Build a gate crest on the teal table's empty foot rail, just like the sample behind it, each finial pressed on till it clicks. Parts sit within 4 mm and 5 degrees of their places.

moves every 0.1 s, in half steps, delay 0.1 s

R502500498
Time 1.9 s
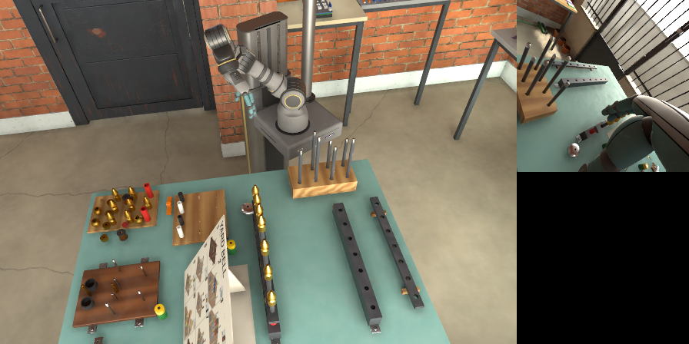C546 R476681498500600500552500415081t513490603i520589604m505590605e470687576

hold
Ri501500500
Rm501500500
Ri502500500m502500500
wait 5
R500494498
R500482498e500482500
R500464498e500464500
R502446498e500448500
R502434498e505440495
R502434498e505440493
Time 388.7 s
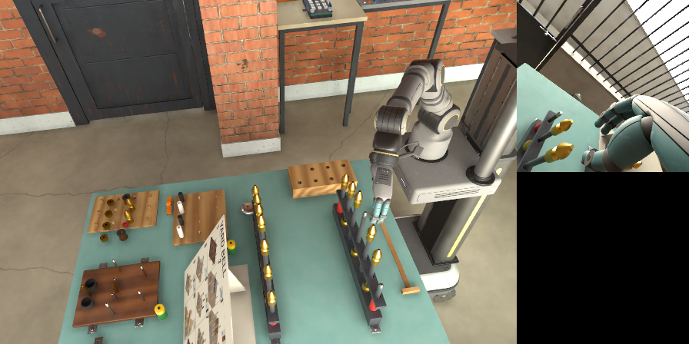C546 R556683394489599491478489403033t512517604i520562605m506562605e605655489

B498487522
B497480536
B497474547
B497468558
B497462566
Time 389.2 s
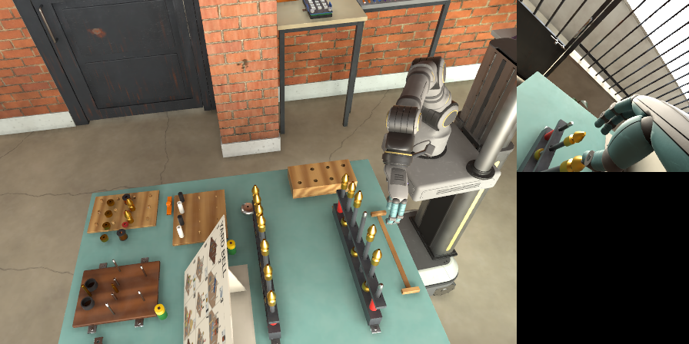C546 R569683393490599490488489401033t512517604i520562605m506562605e608654494

B496458574
B496455580
B496453584
B497452586
B496452586
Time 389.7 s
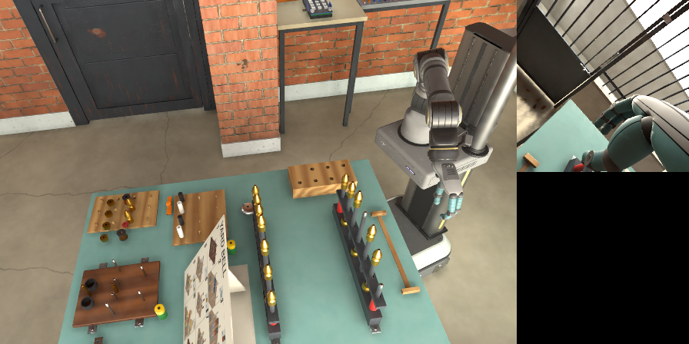C546 R601683397493599488514489402033t512517604i520562605m506562605e612655505

B496453584
B496455580
B497459574
B497463567
B497468557
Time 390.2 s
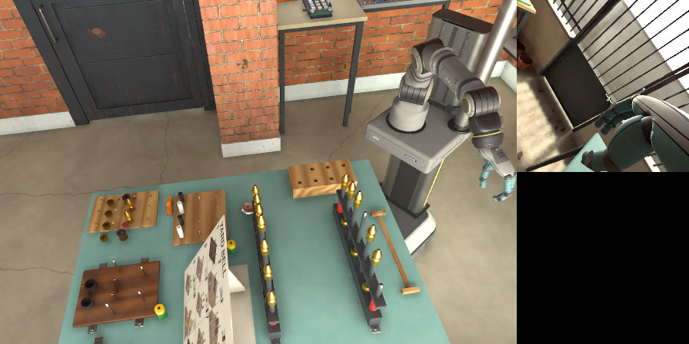C546 R633683411496599486541489409033t512517604i520562605m506562605e614655517

B497474547
B498481535
B498488523
B499494510
B500495505
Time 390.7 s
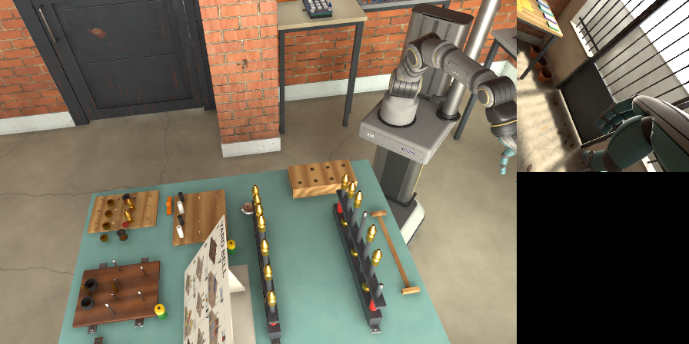C546 R646683420498599486552489415033t512517604i520562605m506562605e614655522

B502490507
B504481515
B506472522
B508465528
B509458533
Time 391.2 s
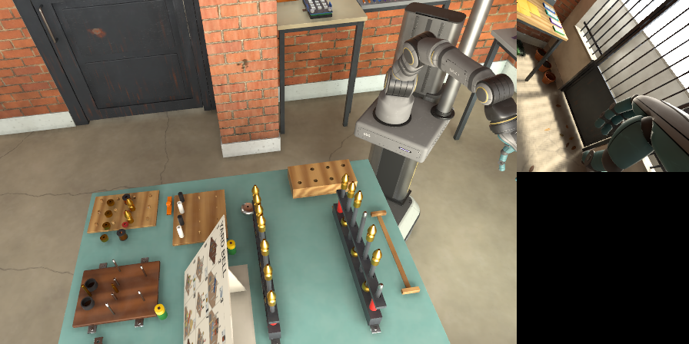C546 R646683424499599486556489418033t512517604i520562605m506562605e607654526

B511451539
B512445544
B514439549
B515435553
B517430556
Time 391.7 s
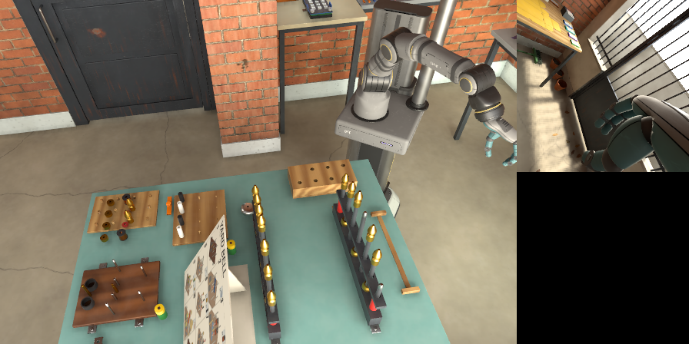C546 R642683439501599486567489427033t512517604i520562605m506562605e589654534

B518428559
B518425560
B519424562
B519423562
B519424562
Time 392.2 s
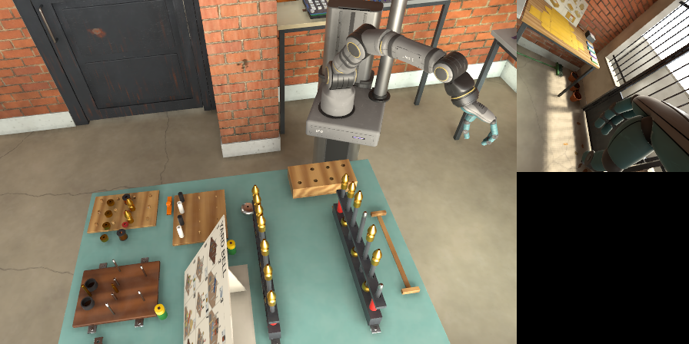C546 R634683459504599486581489442033t512517604i520562605m506562605e562655541

B518425560
B517427559
B517430557
B516434554
B515439549
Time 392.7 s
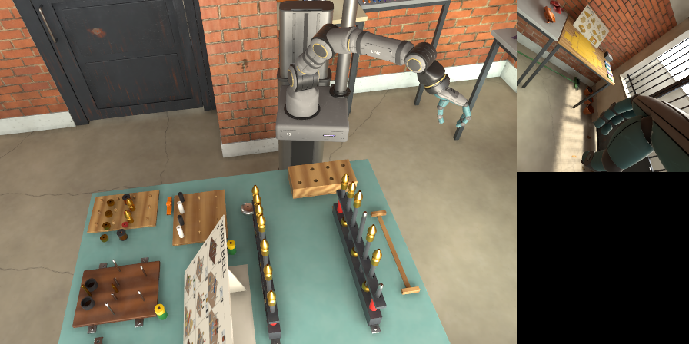C546 R622683476506599487591489460033t512517604i520562605m506562605e536655542

B513444545
B511450540
B509457535
B507464529
B506472523
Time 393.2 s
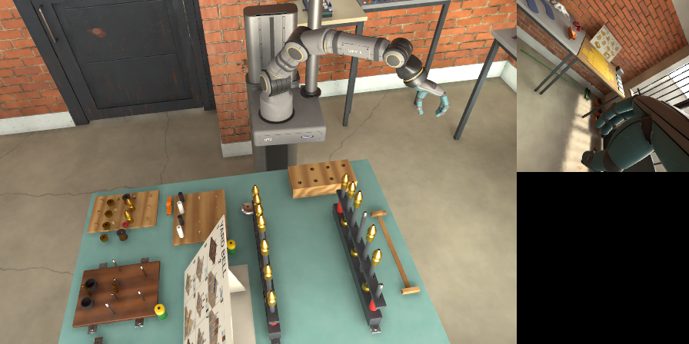C546 R612683486508599489596489473033t512517604i520562605m506562605e518655540

B504480516
B503488509
B504495503
B514499500
B529501499
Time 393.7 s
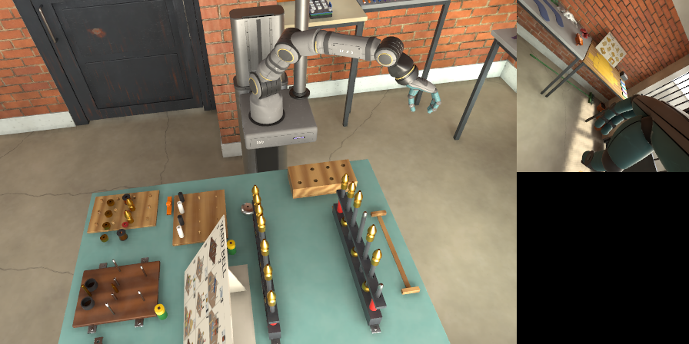C546 R609683489509599489597489477033t512517604i520562605m506562605e514655537

B544501500
B552500500
B549500499
B538500499
B520500500
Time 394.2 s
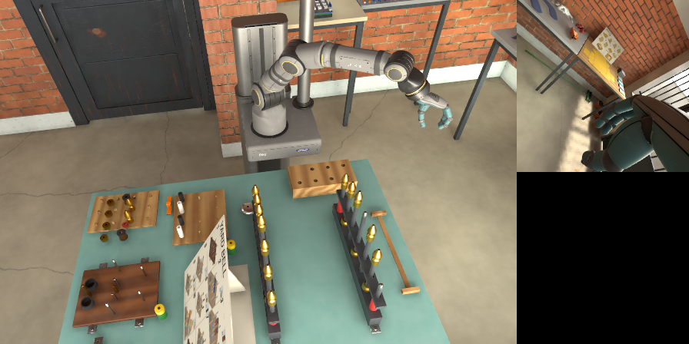C546 R612684466508599489597489477033t512517604i520562605m506562605e517655515

hold
hold
hold
hold
hold
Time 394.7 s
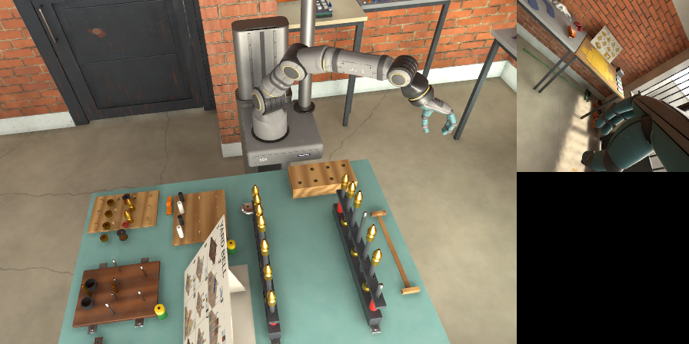C546 R612683464508599489597489477033t512517604i520562605m506562605e517655514

hold
hold
R482502500500504500500
R464506499500508500500
R428514498500518500500
R399522498500524500500
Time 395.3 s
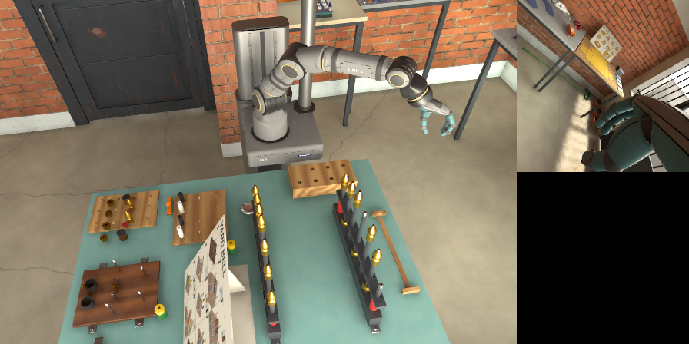C546 R609684464508599489596489474033t512517604i520562605m506562605e513652517

R373528499500532500500
R363530499500534500500
R359532499502536502500
R359534499502534502500
R359534499502534502500
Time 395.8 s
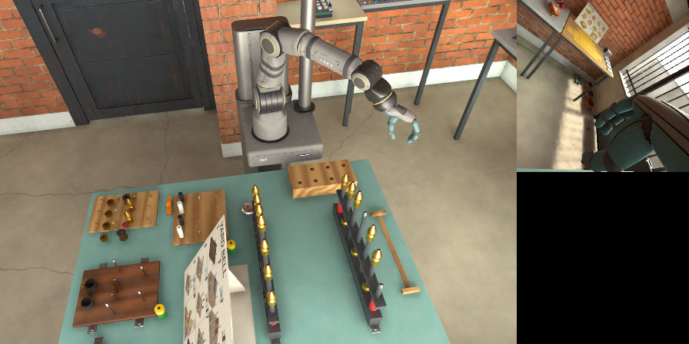C546 R583690464506599487588489454033t512517604i520562605m506562605e500643538

R359534499502534502500
R359532499502536502500
R359532499502536502500
R359532499502536502500
R359532499502534502500
